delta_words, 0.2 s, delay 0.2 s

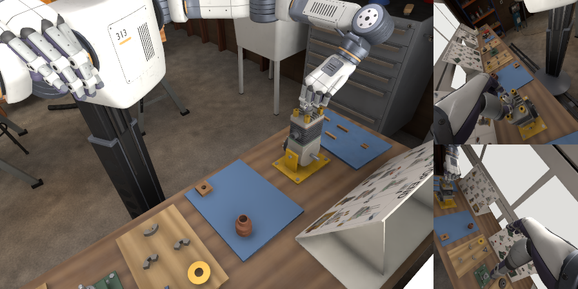R -240 174 362, 0 100 0, 91 0 -41, 96, tips 15 -12 123, 21 106 124, 4 106 125, -13 107 122, -28 104 102. L 201 438 620, -11 98 17, 84 0 55, 7, tips 17 -31 125, 15 -62 125, 7 -45 63, -10 -43 56, -22 -42 51. Base. Camera 668, -7 67 74, 99 10 0

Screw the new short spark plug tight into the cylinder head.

R right 1 L up 5 away 1 ccw 47 open 6t501503500i500496500m500500500r500501500l500500500 B500500500
